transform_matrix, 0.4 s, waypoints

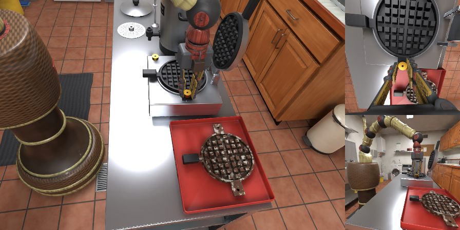R 634 -419 927, 0 0 -100, 98 -18 0, 26. Camera 361 -826 1445, 29 51 -81, 92 -39 8
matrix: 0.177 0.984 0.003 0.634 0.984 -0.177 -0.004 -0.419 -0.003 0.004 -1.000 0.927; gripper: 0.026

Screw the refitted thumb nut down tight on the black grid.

matrix: 0.917 0.399 0.009 0.634 0.399 -0.917 0.004 -0.419 0.010 0.000 -1.000 0.927; gripper: 0.041
